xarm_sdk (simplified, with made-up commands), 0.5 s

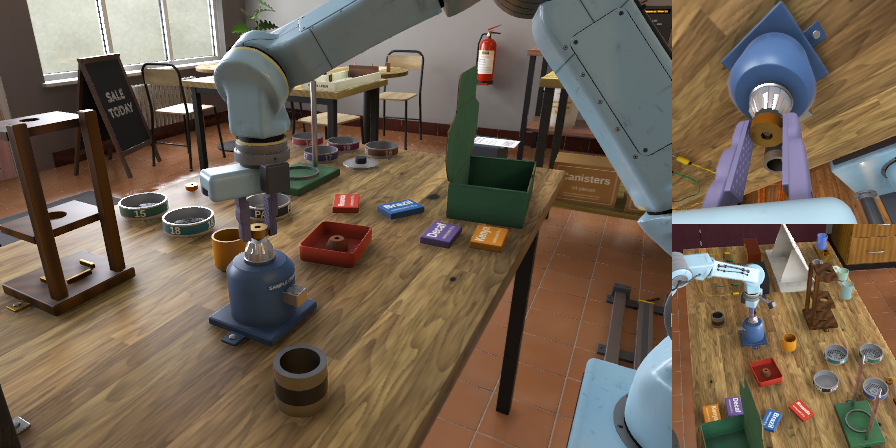R 583 96 136, 0 1 -100, -43 -90 -1, 25. Camera 181 581 401, 48 -79 -39, -86 -51 -1
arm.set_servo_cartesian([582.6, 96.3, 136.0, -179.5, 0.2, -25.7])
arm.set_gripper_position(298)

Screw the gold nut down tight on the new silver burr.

arm.set_servo_cartesian([575.6, 105.2, 135.9, -180.1, 0.7, -80.1])
arm.set_gripper_position(205)
